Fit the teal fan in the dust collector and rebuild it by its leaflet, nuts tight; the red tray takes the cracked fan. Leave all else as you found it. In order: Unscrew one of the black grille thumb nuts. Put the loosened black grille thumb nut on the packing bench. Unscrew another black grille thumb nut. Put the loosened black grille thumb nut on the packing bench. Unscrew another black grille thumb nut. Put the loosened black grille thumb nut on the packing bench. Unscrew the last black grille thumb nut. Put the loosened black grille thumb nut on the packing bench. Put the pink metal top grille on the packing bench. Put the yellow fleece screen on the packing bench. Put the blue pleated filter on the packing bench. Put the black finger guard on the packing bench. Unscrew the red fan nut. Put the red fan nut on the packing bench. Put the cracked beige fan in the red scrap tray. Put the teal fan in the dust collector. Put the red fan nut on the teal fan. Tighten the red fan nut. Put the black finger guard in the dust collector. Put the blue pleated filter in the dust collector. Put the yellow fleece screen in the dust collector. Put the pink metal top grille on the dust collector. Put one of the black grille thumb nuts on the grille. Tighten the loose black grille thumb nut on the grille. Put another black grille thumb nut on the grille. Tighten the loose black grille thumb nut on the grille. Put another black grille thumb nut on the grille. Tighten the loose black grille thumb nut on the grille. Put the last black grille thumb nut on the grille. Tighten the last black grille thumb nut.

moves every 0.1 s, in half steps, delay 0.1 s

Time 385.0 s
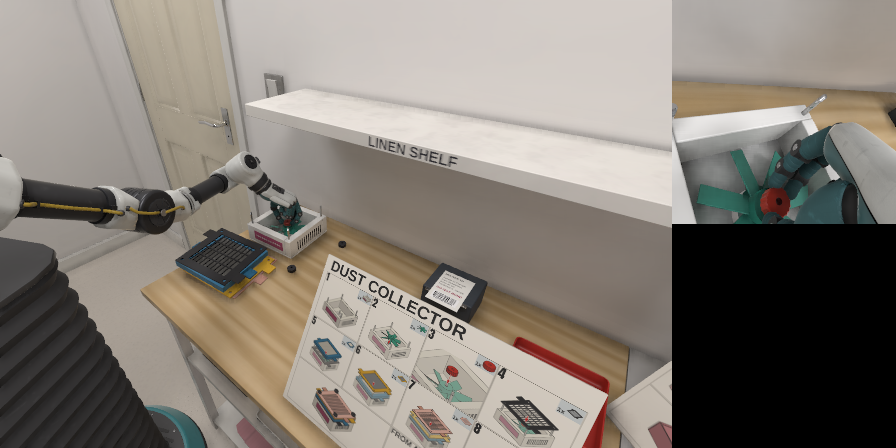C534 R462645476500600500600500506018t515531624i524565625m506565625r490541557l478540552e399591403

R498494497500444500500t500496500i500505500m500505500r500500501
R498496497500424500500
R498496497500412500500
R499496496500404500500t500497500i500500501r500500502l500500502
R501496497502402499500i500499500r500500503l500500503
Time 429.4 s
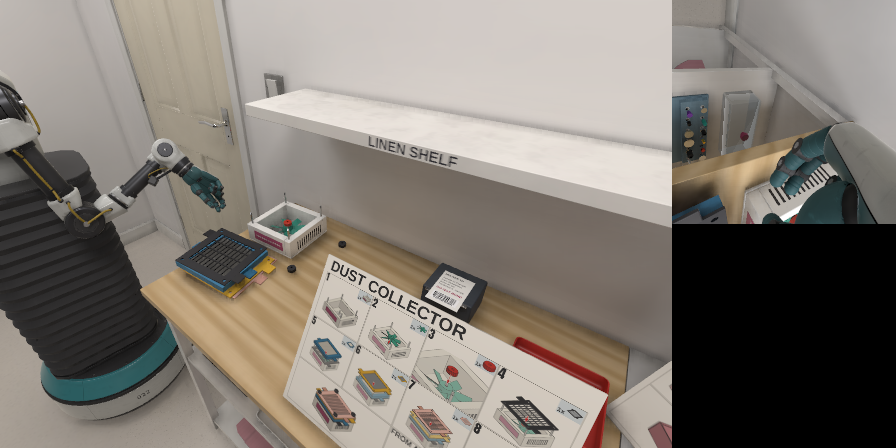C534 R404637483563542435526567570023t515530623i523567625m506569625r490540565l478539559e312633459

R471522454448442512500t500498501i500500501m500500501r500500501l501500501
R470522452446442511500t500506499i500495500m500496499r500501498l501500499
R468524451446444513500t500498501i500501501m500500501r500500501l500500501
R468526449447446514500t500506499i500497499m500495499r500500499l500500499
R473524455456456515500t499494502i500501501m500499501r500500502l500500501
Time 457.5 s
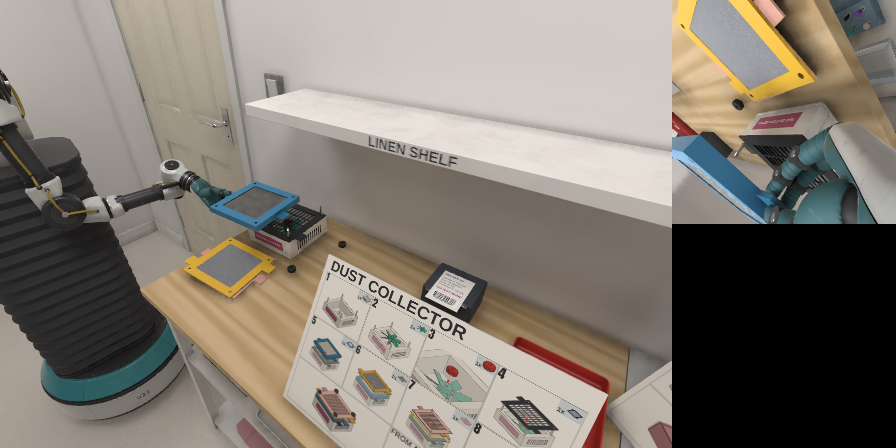C534 R420622475590468469528595483002t516539624i523556624m506555624r490543556l478541551e311620455

R560510556
R555512552502502501500
R546510542
R533508530500502500500
R516504515
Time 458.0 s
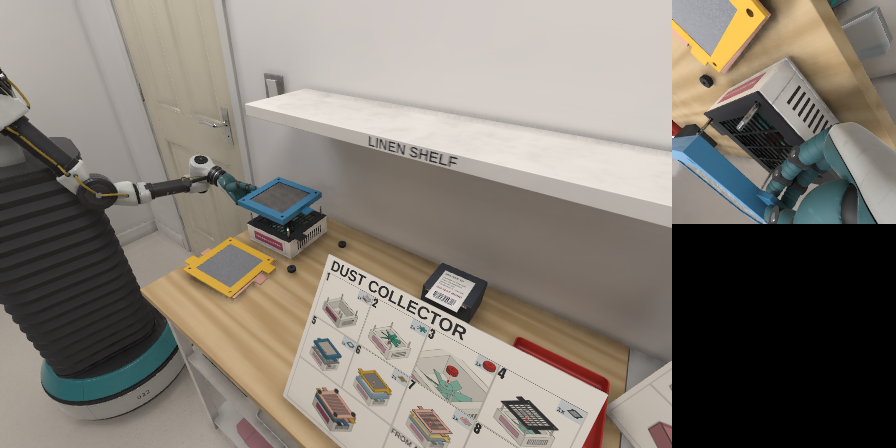C534 R436626490589470466526595484002t516539624i523556624m506555624r490543556l478541551e325614473

hold
R498496499
hold
hold
hold
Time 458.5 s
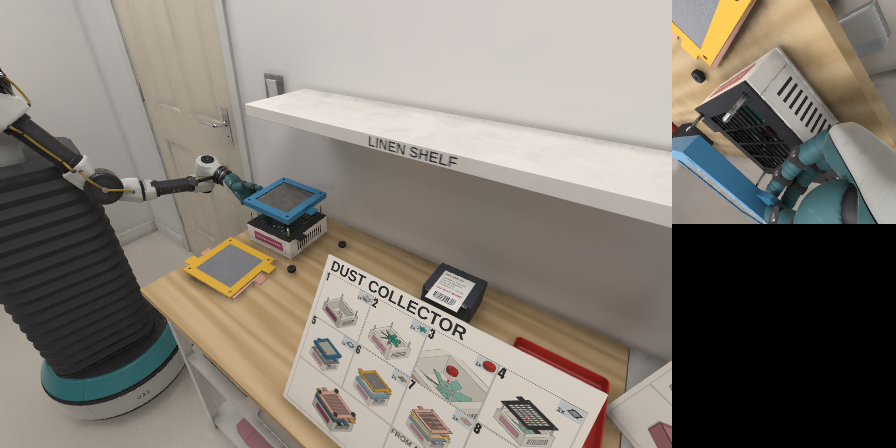C534 R440627492589470465526595484002t516539624i523556624m506555624r490543556l478541551e327612475

hold
R496494499
hold
R496494499t500521490i499495498m500495498
hold
hold
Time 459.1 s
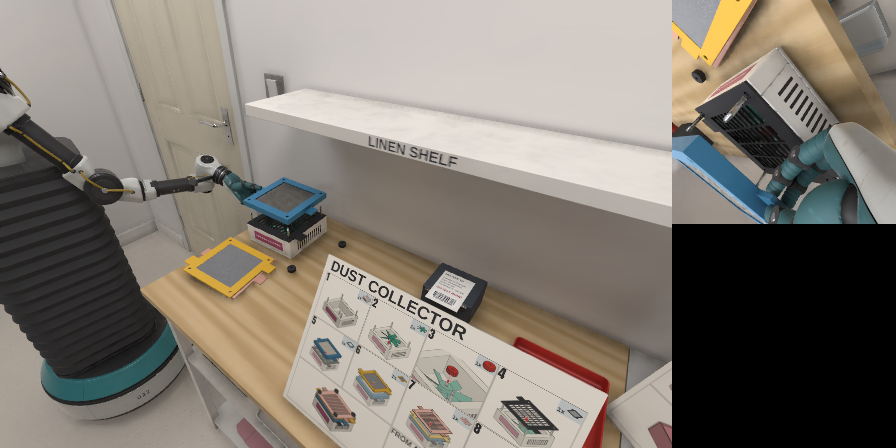C534 R440627492589470465526595484002t516539624i523557624m506556624r490543556l478541551e327613475

R496500499499500502500
R496504499500500506500
R496506499500500506500
R498504499500500506500
hold
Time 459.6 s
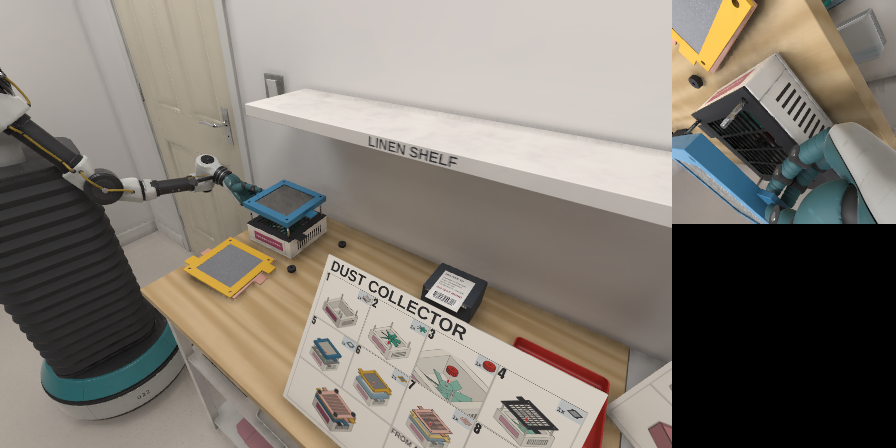C534 R440629492590474465522596484002t516540623i523557624m506556625r490543556l478541551e327613475

R498498499
hold
hold
hold
R496494499501500503500
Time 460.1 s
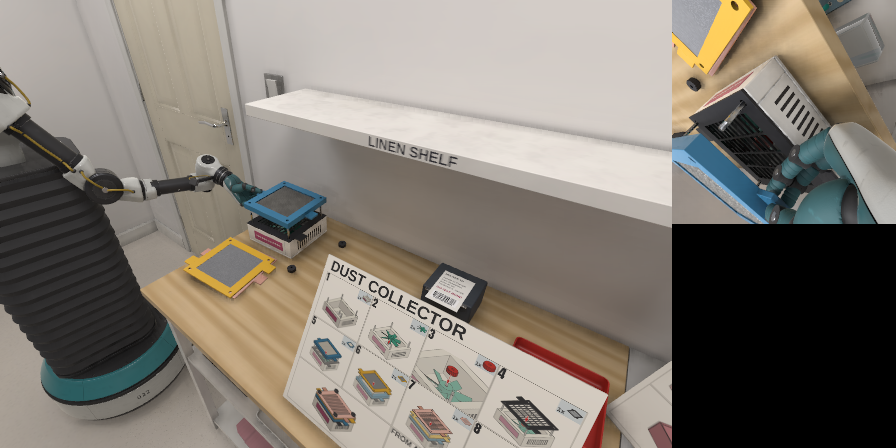C534 R440629492591475466520597484002t516540623i523557624m506556625r490543556l478541551e327612475

R496496499502500507500
R496500500
R497504501499500502500
R497508501502500505500
R497506501505500509500
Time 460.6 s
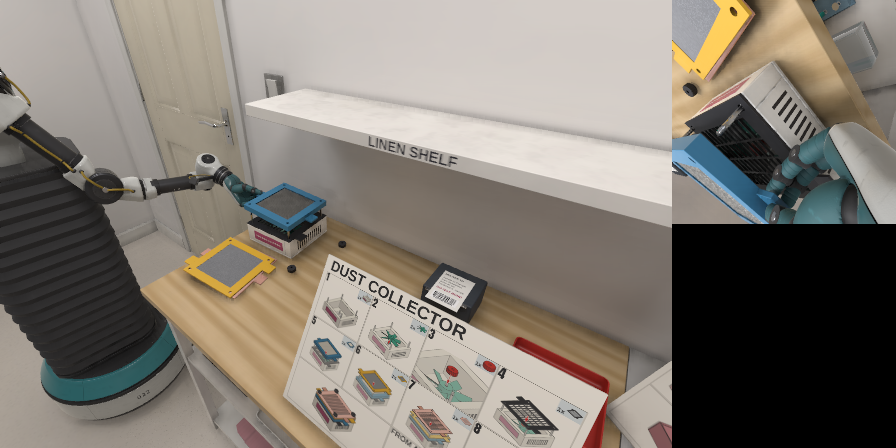C534 R440631492591479465516597484002t516540623i523557624m506556625r490543556l478541551e327612476

R497502501
R497498501502500501500
hold
hold
R496498499496500494500
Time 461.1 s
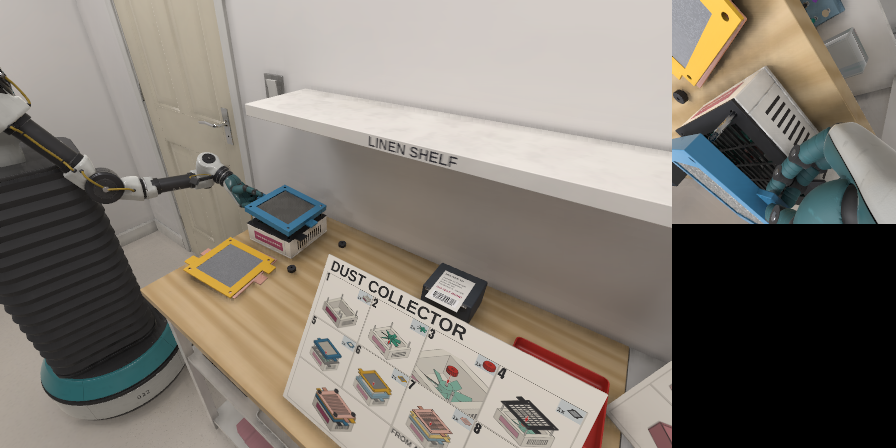C534 R440632492592484465512598487002t516540623i523557624m506556625r490543556l478541551e327612476

R498500499493500491500t499520491i499495499
R498508499
R497510501
hold
R498500499
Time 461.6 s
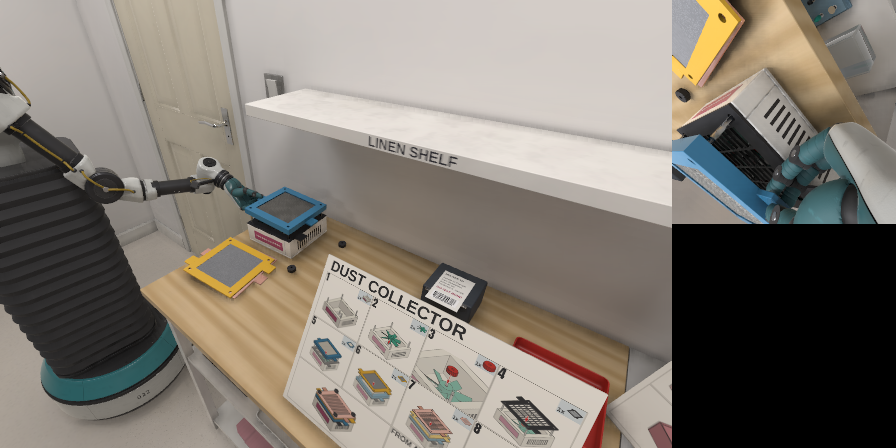C534 R440635492592480465516598485002t515540623i523557625m506556625r490543556l478541551e327612476

R498496499501500498500
hold
hold
R498506499499500497500
R498518499
R499524502501500503500
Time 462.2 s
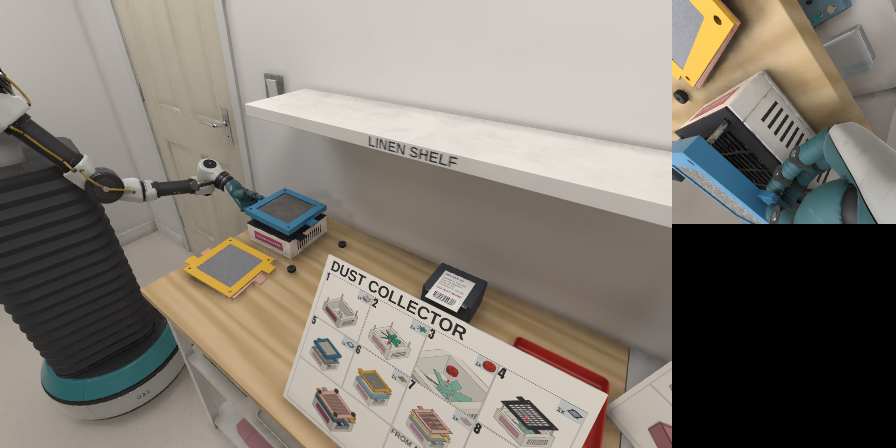C534 R440636492591479465517597485002t515540623i523557625m506556625r490543556l478541551e327612476

R499520502504500506500
R498512499511500515500
R496504499518498526500
R498498499522498532500
R498498499522500532500
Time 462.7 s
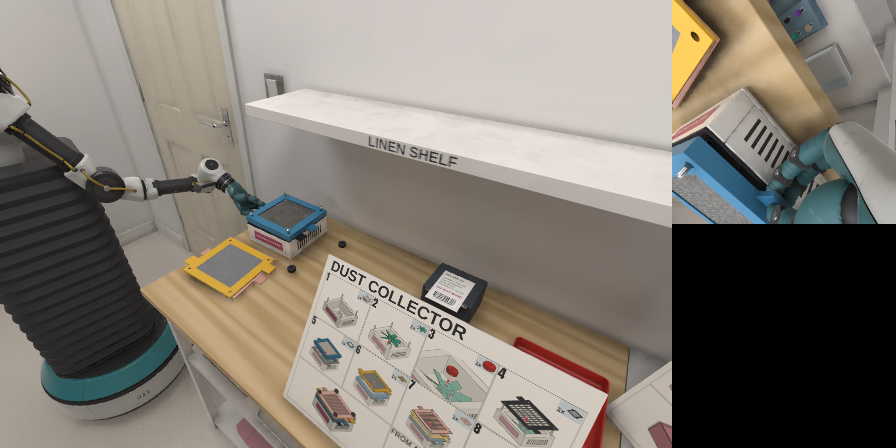C534 R440641492593495464503600494001t515541623i523558625m506557625r490543556l478541551e328612476

R499496502514500520500
R497496501506500507500i499493498m499492496
R497496501502500501500
hold
hold
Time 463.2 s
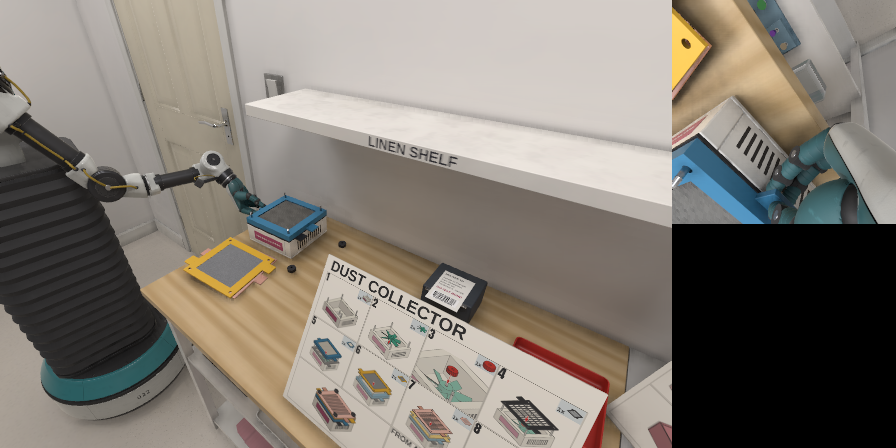C534 R440642492593510465491600503001t514542622i523558626m506558625r490543556l478541551e330611476

R497496501500500500500t500509497i500496499m500495498
Rt501500500i500499500m501500500
Rt500498500i500502500m500502500
R498496499
hold
hold
Rt500498500i500502500m500502500
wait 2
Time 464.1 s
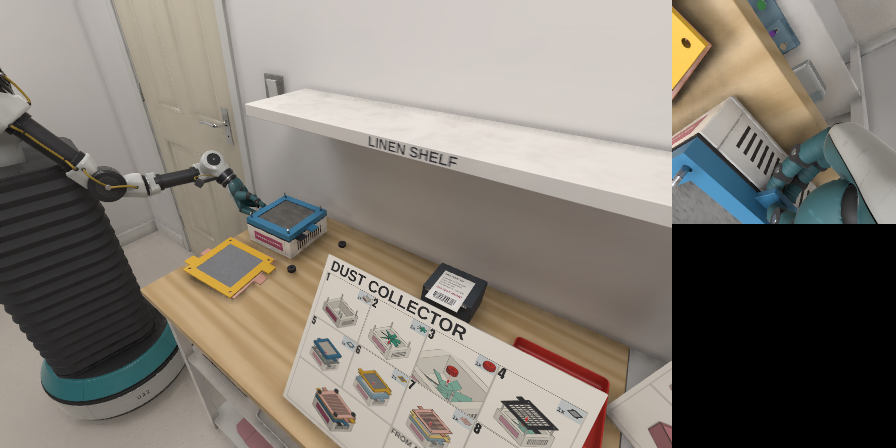C534 R440642492593510465491600503006t515540622i523560626m506560626r490543556l478541551e330611476

Rt500496501r500499504l500499503
R488496504t500496502
R473496509t500495502r500497505l501498506
R458496514r500499505
R447492516r500499505l500500503
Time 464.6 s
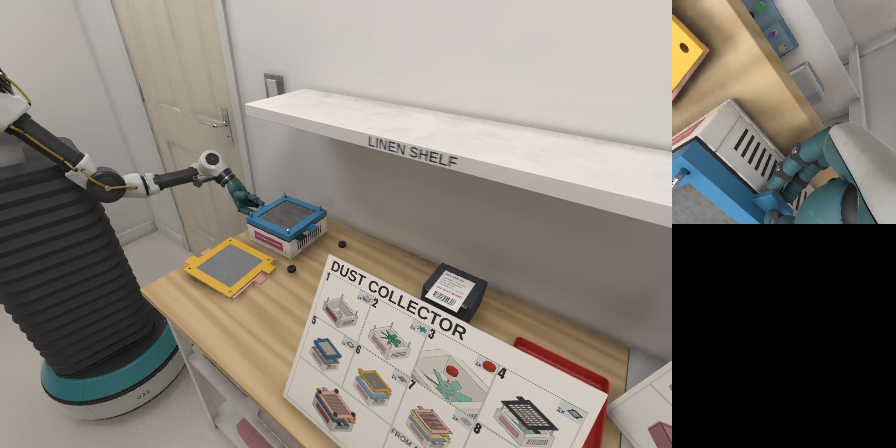C534 R438642493593510465491600503013t514534624i524562626m506562626r490541560l478540555e328612476

R437488501502502505500t501498500r500501503l500500502
R431482473506506511500r500500502l500500502
R422482448511508517500m500501500
R413488432511508521500t500499500
R408496423510510523500t500499500i500501500
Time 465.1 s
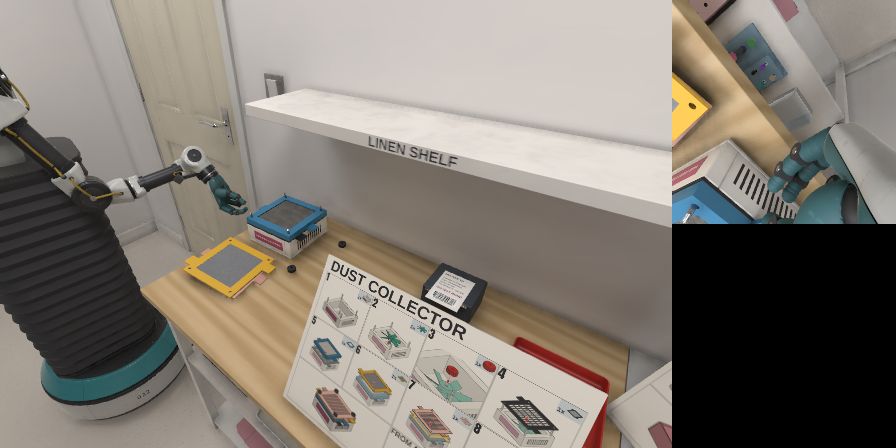C534 R422640489591518463484598507015t515532625i524562626m506562626r490540565l478539559e318617469

R409504419510510523500
R413510415510510523500t500499500m500501500
R420516413510510523500i500501500
R428522410511510521500t500499500
R439526409511510521500
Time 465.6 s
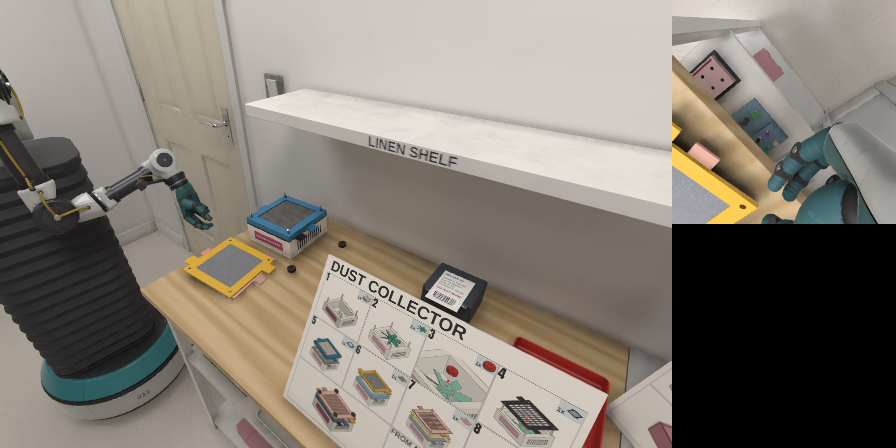C534 R399643468582539459465592518018t515530625i524563626m506563626r490540566l478539559e309619443

R453526413511510521500t500499500i500501500m500501500
R470524424510508519500
R481520439507506516500
R488514453506506513500
R494508472503504508500
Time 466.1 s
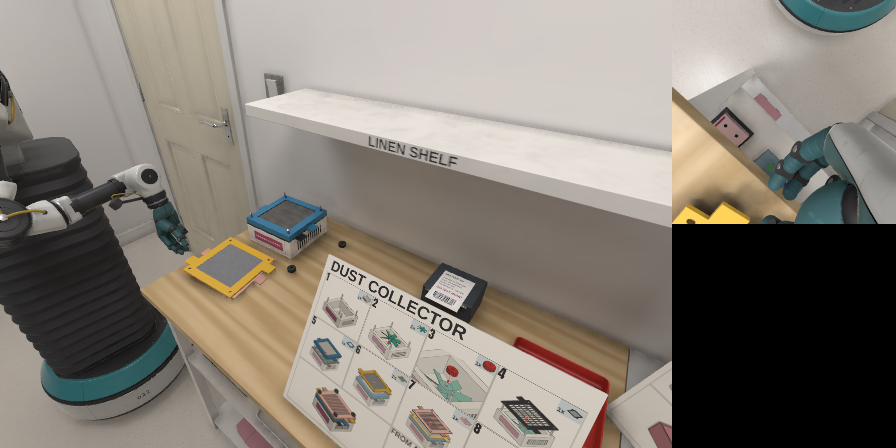C534 R388651447572555458452583529020t515529625i524564626m506565626r490540566l478539559e313600407

R498502489
R500500500501500503500
hold
hold
R499498502
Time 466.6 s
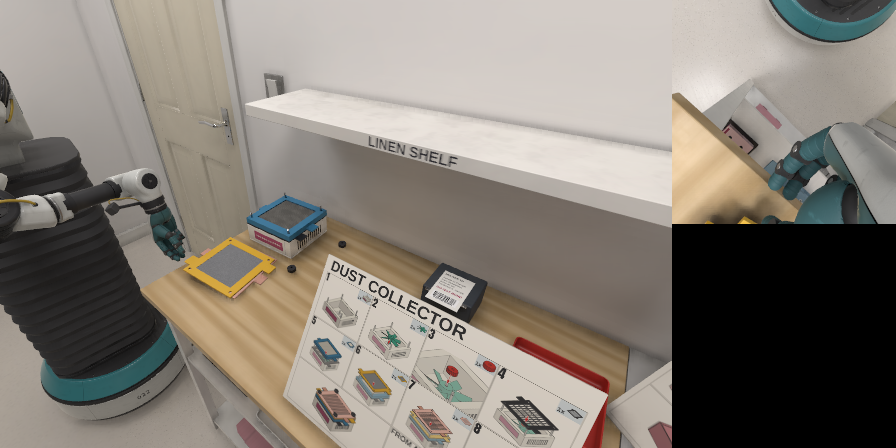C534 R387652444569559458450581531020t515529625i524564626m506565626r490540566l478539559e318591400

hold
R508498497
R523502490
R534504483
R534504485
R529500486
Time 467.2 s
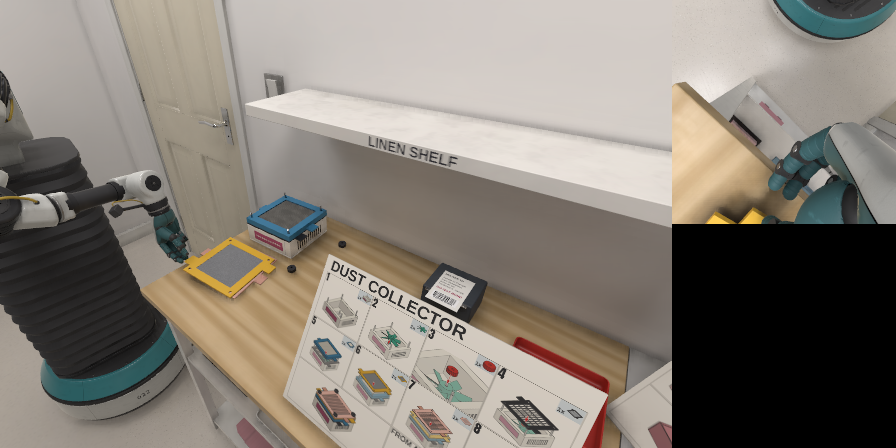C534 R391653441569559458449581531020t515529625i524564626m506565626r490540566l478539559e321589400

R524500488
R519498490
hold
hold
hold
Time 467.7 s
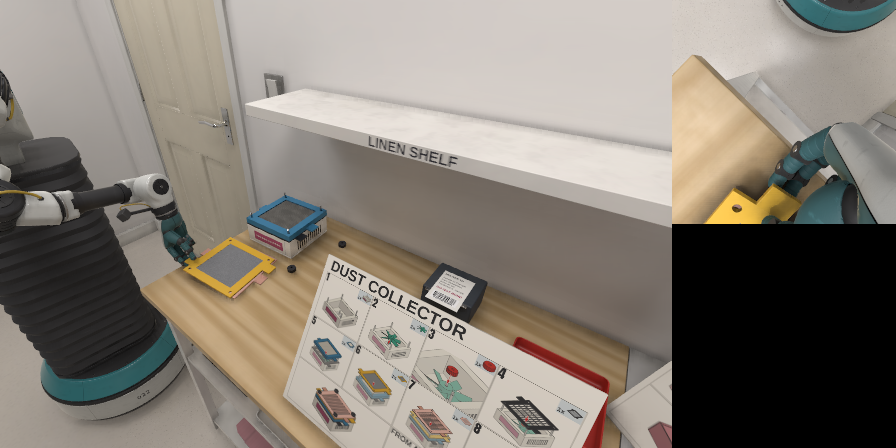C534 R397654438569559458449580531020t515529625i524564626m506565626r490540566l478539559e324586399

Rt500504499i500497499m500498499
Rt501511497i499494498m500494498r500500498l501500499
Rt500503499i500498499m500498499r499500500l501500500
Rt501508498i500497499m500496499r500500499l500500499
Rt501512496i499494499m500494498r500500497l500500497
Rt502517494i499491498m500492497
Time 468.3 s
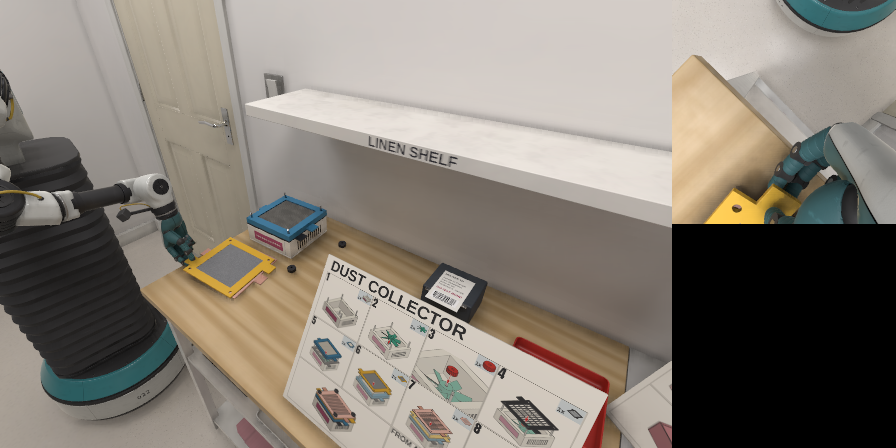C534 R396654438569559458449581531010t515536623i523561624m506561624r490540565l479539559e324586399

Rr500500497
Rt501514495i499492497m500493497r500500497l501501498
Rm499492497l501501498
Ri499492497r500500497l501501498
Rt502514494i499491497r500501497l500500498
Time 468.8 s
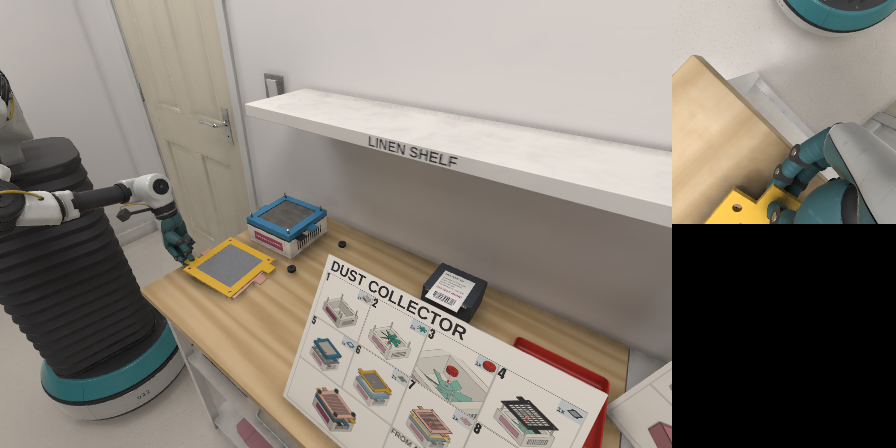C534 R396653438569559458450581531001t516541622i523557624m506558624r490540560l479540555e324586399

Rm500491496l500500498
Rl500500498
hold
Rt501515494i498491497r499501499l500501499
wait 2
Rr500501499
hold
R500500504
hold
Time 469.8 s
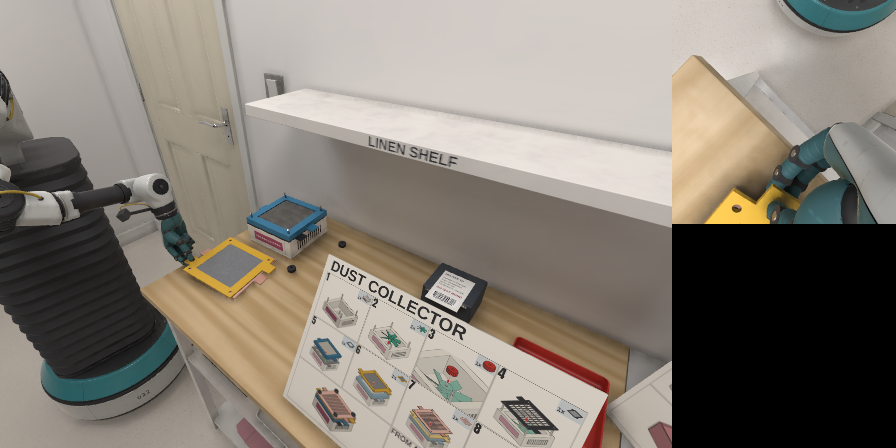C534 R396653438569559458450581531001t516541622i523557625m506557624r490542556l478541551e324586399

hold
hold
R499494502492498486500
R499488502485500468500
R497484503480500458500
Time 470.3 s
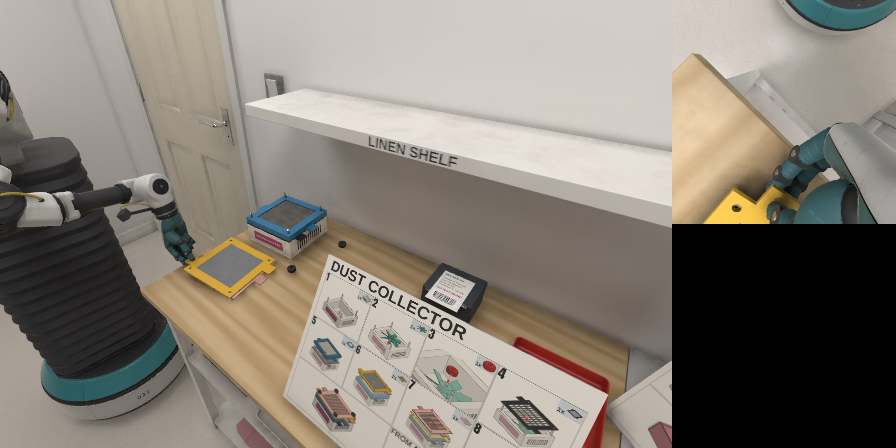C534 R397653438571556457452583529001t516541622i523557625m506557624r490542556l478541551e322589401

R497484503478500457500
R499484504476502458500
R501484503476502456500t502517493i499492497m500493497r500501500
R501484503478502457500
R500486500478500457500
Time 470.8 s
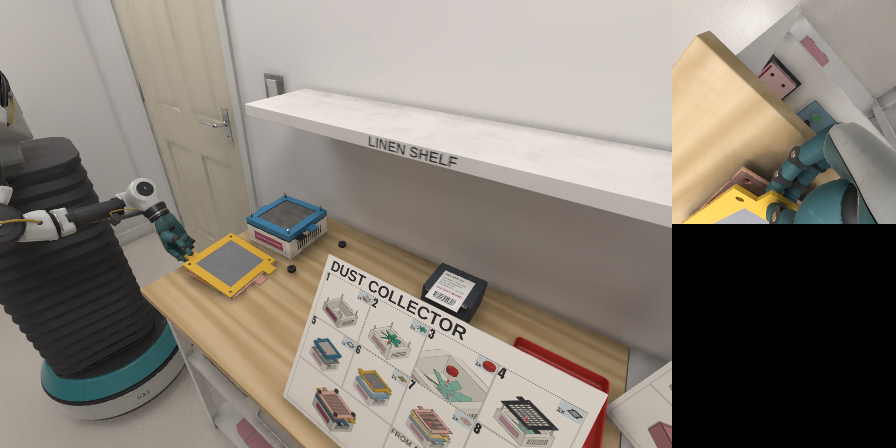C534 R397649438584519449486598513000t516540623i523555624m506556623r490542556l478541551e304607413

R502486501478502457500t502519492m499494498
R502484501477502459500
R502472505483500466500i498495498
R501460503488500476500
R504448501
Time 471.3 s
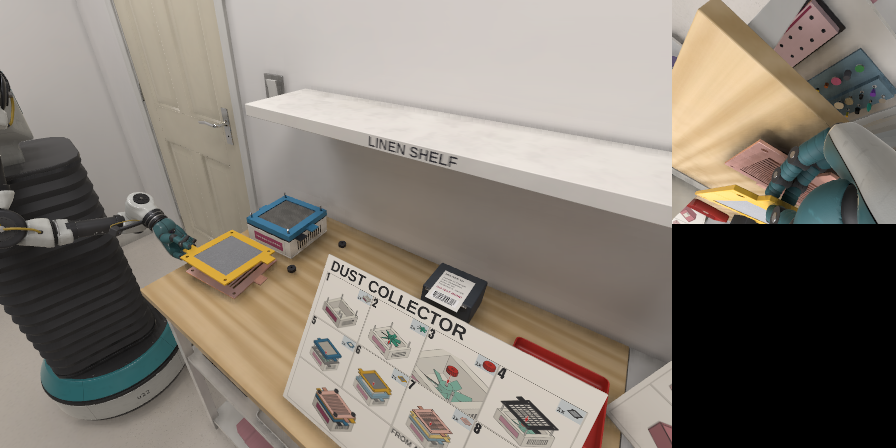C534 R398643438583480448520598495000t515539623i523553624m506556623r490543556l478541551e295613421

R509440506497502497500t504520491
R519436523500502500500
R531436542501504503500
R539448560501504503500
R544462573501504503500
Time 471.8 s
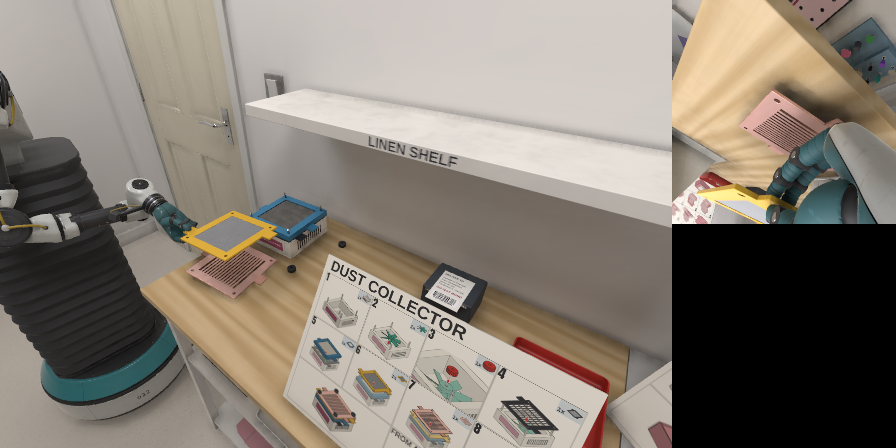C534 R402629441581476447524597493000t515539623i522554624m506556623r490543556l478541551e300613422

R546476580501504503500
R548484581502504501500
R549492579502502501500
R552496576502502501500
R553500574501502503500
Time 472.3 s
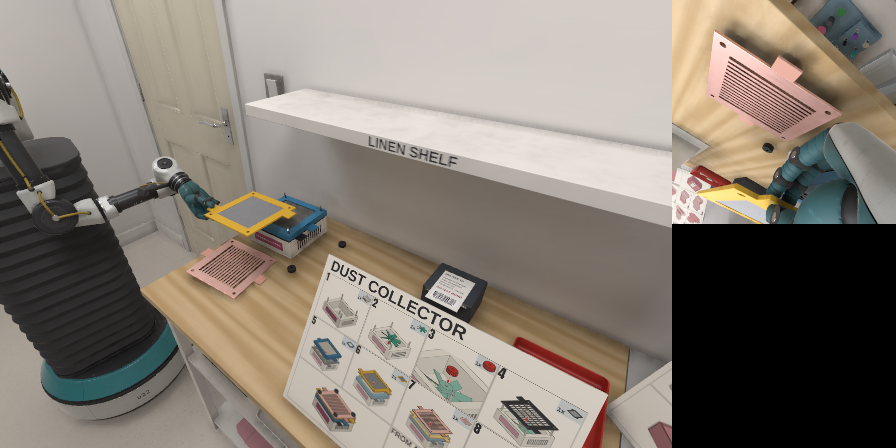C534 R414623461580479444522597494000t515539623i522554624m506556623r490543556l478541551e310619448

R555504573501502503500
R555508567
R553510557502502501500
R543510543
R533508532502500501500
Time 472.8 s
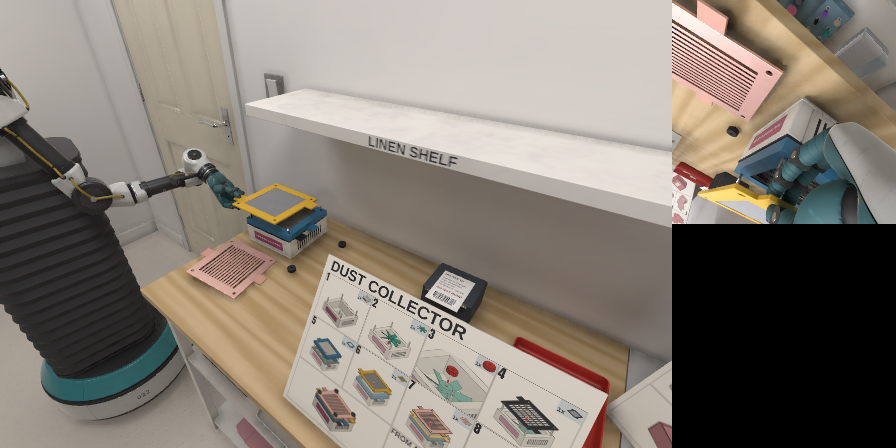C534 R428626478579481442520598494000t515539623i522554624m506556623r490543556l478541551e323615470

R516502515
R504496506
hold
hold
hold
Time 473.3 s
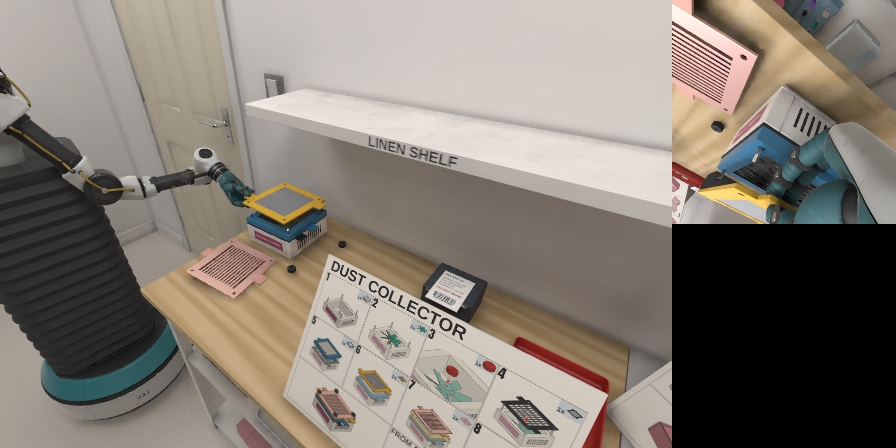C534 R433627483579481441519598495000t515539623i522554624m506556623r490543556l478541551e327613475

hold
R496496499t504521491m500495499
hold
R495494496
R496494499
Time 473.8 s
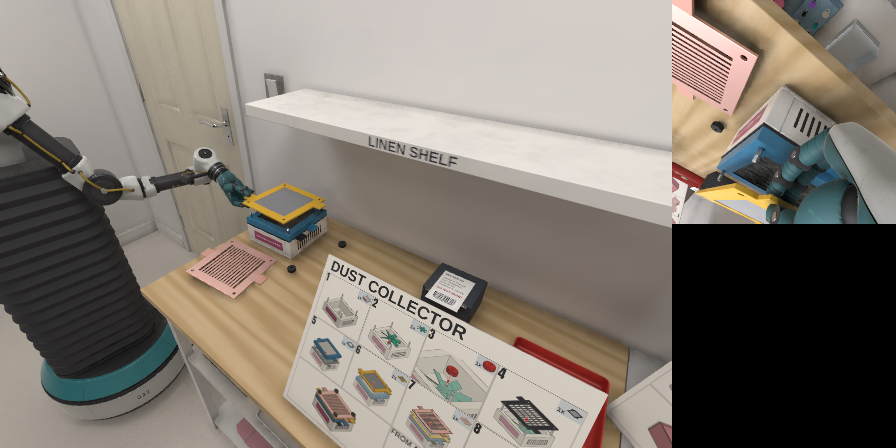C534 R433627482579482442519598495000t515540623i522554624m506556624r490543556l478541551e327613474

hold
hold
R498498499502498501500
R499500497504496501500
R500502496506494502500i500495499m499494498
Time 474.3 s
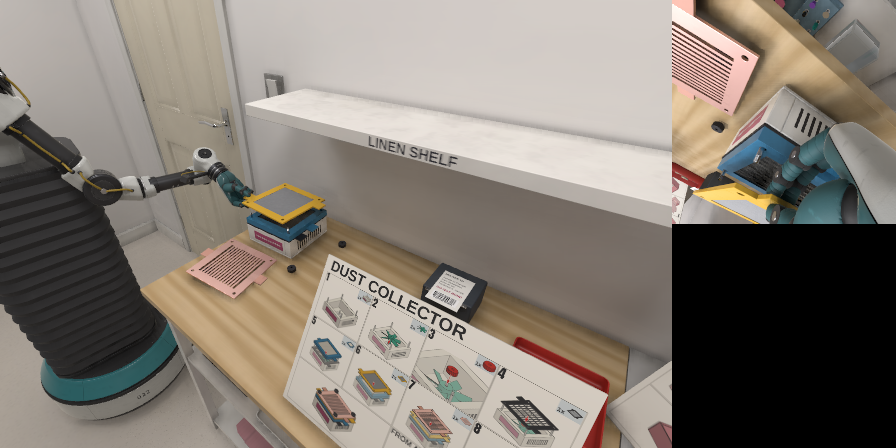C534 R433627482579482442519598495000t515540623i522554624m506556624r490543556l478541551e326613474

R500502496506492502500
R500502496507492505500
R499502497505494504500
R498500499504496501500
hold
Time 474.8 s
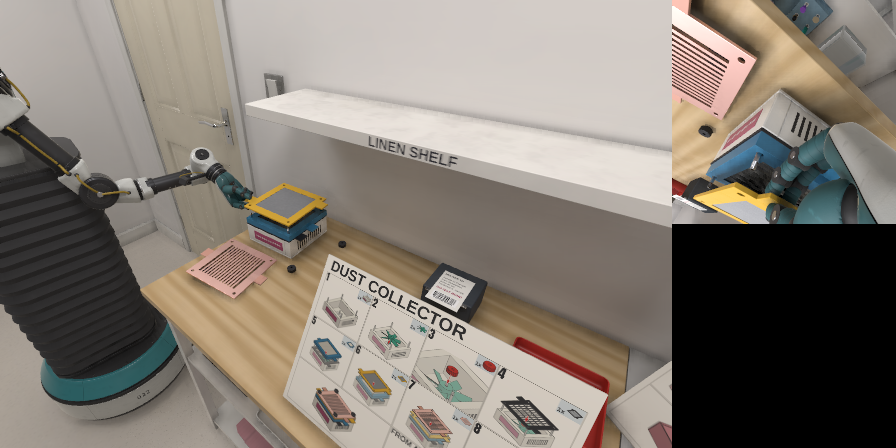C534 R434629481583488446515599501000t516540623i524555625m506556624r490543556l478541551e326614471

hold
R497496501499502504500
R497498501500502506500
R497502501500502504500
R498506499501502503500
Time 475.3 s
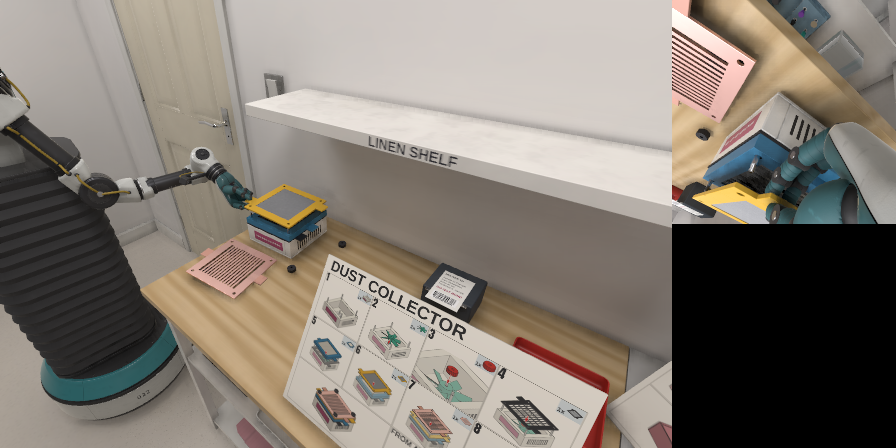C534 R434630481584490446512599502000t516540623i524555625m506556624r490543556l478541551e326614471

R497508501502500505500
R497508501503500510500
R497502501503500508500
R497498501
hold
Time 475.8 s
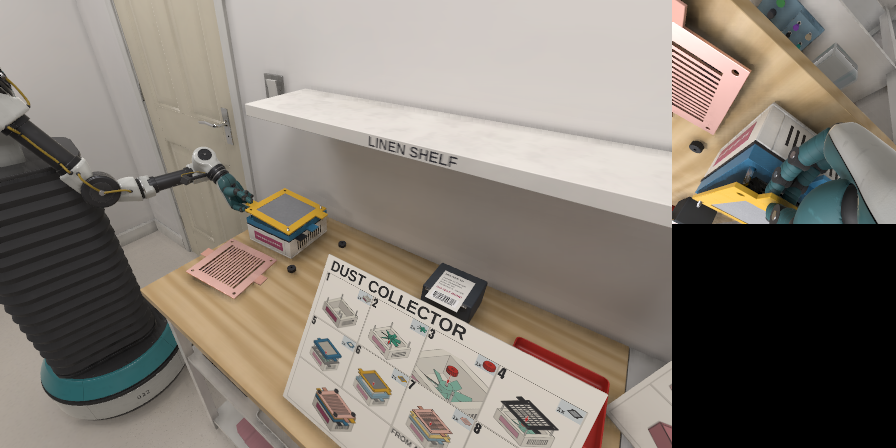C534 R434632482584496445507600503000t516540623i524555625m506556624r490543556l478541551e327613472

hold
hold
hold
R496498499496500494500
R497500497494500489500
R496508499
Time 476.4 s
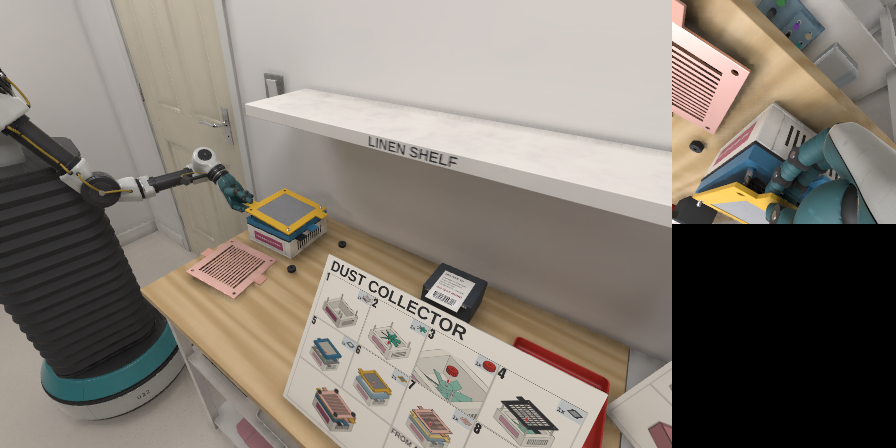C534 R434633481583494445508600502000t516540623i524555625m506556624r490543556l478541551e327613472

R497510501
R498506499
hold
hold
hold
